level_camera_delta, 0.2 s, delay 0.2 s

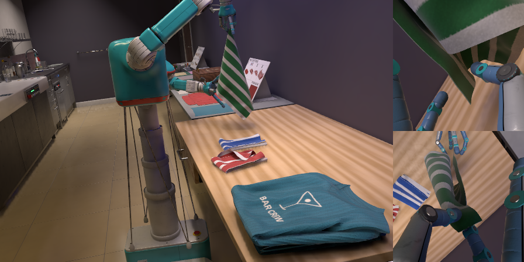R 160 47 1845, 5 99 15, 99 -7 14, 0, tips 0 -4 119, 83 0 119, 0 4 120, -79 0 121. L 120 354 1909, 85 9 -51, -52 0 -86, 44, tips 0 29 123, 96 0 109, 0 -29 123, -95 0 110. Base. Camera 1357, -3 29 96, 99 11 0

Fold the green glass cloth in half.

R500500500500500500501t500520483i503500498m500469470r500500500 L514502491500500500498t500500500i500500500m500500500r498500498 B500500500
